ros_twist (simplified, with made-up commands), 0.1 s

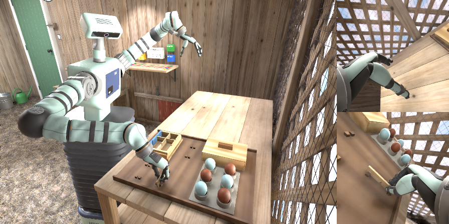R 466 -446 32, 0 1 -100, 96 -28 -1, 0, tips 13 30 105, 18 41 105, 4 43 104. L 545 110 387, 0 1 -100, -100 0 0, 81, tips 13 10 103, 18 -89 104, 3 -90 105. Base. Camera 579 -972 550, -14 90 -42, 99 14 -2

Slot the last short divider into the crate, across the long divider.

right_twist: {linear: {x: 0.001, y: 0.003, z: 0.010}, angular: {x: 0.00, y: 0.00, z: 0.00}}
right_gripper: {position: 0.000}
right_thumb: {thumb_x: 0.000, thumb_y: 0.000, thumb_z: 0.000}
right_index: {index_x: 0.000, index_y: 0.000, index_z: 0.000}
right_middle: {middle_x: 0.000, middle_y: 0.000, middle_z: 0.000}
left_twist: {linear: {x: 0.000, y: 0.000, z: 0.000}, angular: {x: 0.00, y: 0.00, z: 0.00}}
left_gripper: {position: 0.081}
left_thumb: {thumb_x: 0.000, thumb_y: 0.000, thumb_z: 0.000}
left_index: {index_x: 0.000, index_y: 0.000, index_z: 0.000}
left_middle: {middle_x: 0.000, middle_y: 0.000, middle_z: 0.000}
cmd_vel: {linear: {x: 0.000, y: 0.000}, angular: {z: 0.00}}
